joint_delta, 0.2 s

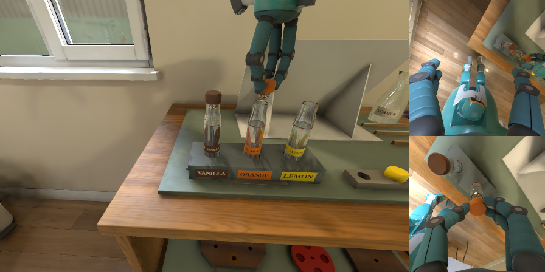R joints 107 80 -98 116 -76 76 -56, 404 -272 214, -1 -2 -100, 33 -94 2, 21, tips 0 -19 145, 12 19 146, -12 19 146. L joints 121 32 -68 71 -69 107 -19, 439 -22 427, 1 0 -100, 0 -100 0, 126, tips 0 75 145, 12 -74 147, -12 -74 147. Torso joints 482. Base. Head -27 31. Camera 188 -41 280, 76 -39 -52, -45 -89 0

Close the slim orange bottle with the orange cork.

R488492497499487488506485t500526487i500479491m500478491 L500500500501500500501500 B500500500
